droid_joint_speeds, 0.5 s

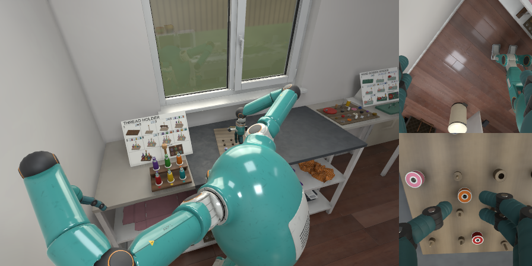R joints 85 124 -96 127 93 -56 68, 284 -488 56, 2 -1 -100, 67 -74 3, 32, tips 0 -25 146, 12 24 147, -12 24 147. L joints 67 128 -30 102 -55 104 -79, 316 484 357, 0 0 -100, 0 -100 0, 126, tips 0 75 145, 12 -74 147, -12 -74 147. Torso joints 436. Base. Camera -195 528 892, 52 -65 -56, -80 -60 -6

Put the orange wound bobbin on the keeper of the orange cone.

[-0.09, -0.12, -0.07, -0.03, -0.12, 0.13, 0.10, 0.74, 0.000, 0.000, 0.000, 0.000, 0.000, 0.000, 0.000, 0.000, 0.000, 0.00, 0.00, 0.00, 0.00, 0.00, 0.00, 0.00, 0.00, 0.000, 0.000, 0.000, 0.000, 0.000, 0.000, 0.000, 0.000, 0.000, 0.000, 0.000, 0.000, 0.000]
